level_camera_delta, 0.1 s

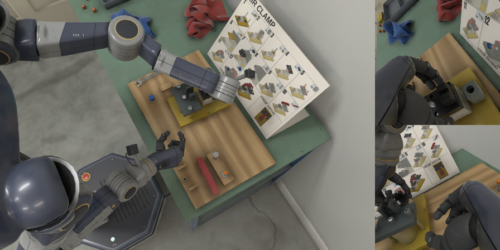R -62 911 331, 8 48 87, 100 0 -10, 11, tips 15 28 124, 15 65 125, 6 43 74, -10 40 66, -21 39 59. L 58 957 517, 2 100 1, 44 0 -90, 53, tips 15 -13 125, 24 -81 126, 7 -81 126, -10 -41 66, -21 -39 59. Base. Camera 1049, -2 93 37, 100 2 0

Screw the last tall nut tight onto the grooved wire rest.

R505506482488500500501t500499500i500501500m500500500r500500499l500500500 L499481502499503498501t500500500i500500500m500500500r500501500l500500501 B500500500
